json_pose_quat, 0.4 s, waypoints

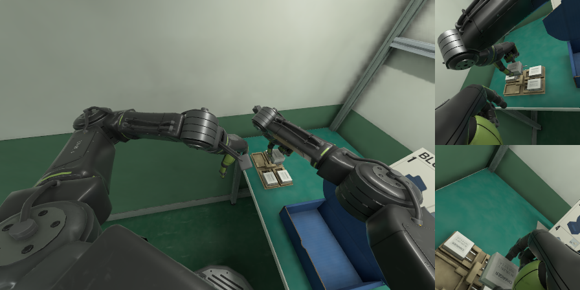R 593 10 139, -1 0 -100, 62 -79 0, 27, tips 15 18 124, 15 74 125, 6 46 63, -11 43 56, -22 42 51. L 386 126 233, 0 0 -100, -95 33 0, 54, tips 15 0 124, 15 -94 125, 6 -43 74, -10 -40 66, -22 -39 59. Base. Camera 96 38 626, 63 31 -71, 45 -89 0
{"right": {"position": [0.593, 0.010, 0.139], "rotation": [0.000, -0.945, -0.326, 0.004], "gripper": 0.027, "thumb": [0.015, 0.018, 0.124], "index": [0.015, 0.074, 0.125], "middle": [0.006, 0.046, 0.063], "ring": [-0.011, 0.043, 0.056], "little": [-0.022, 0.042, 0.051]}, "left": {"position": [0.386, 0.126, 0.233], "rotation": [0.001, 0.580, -0.814, -0.001], "gripper": 0.054, "thumb": [0.015, 0.000, 0.124], "index": [0.015, -0.094, 0.125], "middle": [0.006, -0.043, 0.074], "ring": [-0.010, -0.040, 0.066], "little": [-0.022, -0.039, 0.059]}, "base": [0.000, 0.000, 0.000]}

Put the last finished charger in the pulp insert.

{"right": {"position": [0.593, 0.011, 0.139], "rotation": [0.000, -0.946, -0.326, 0.004], "gripper": 0.012, "thumb": [0.016, 0.029, 0.122], "index": [0.016, 0.063, 0.123]}, "left": {"position": [0.386, 0.127, 0.233], "gripper": 0.053, "thumb": [0.015, 0.001, 0.124], "ring": [-0.010, -0.040, 0.065], "little": [-0.021, -0.039, 0.059]}, "base": [0.034, 0.087, -0.016]}
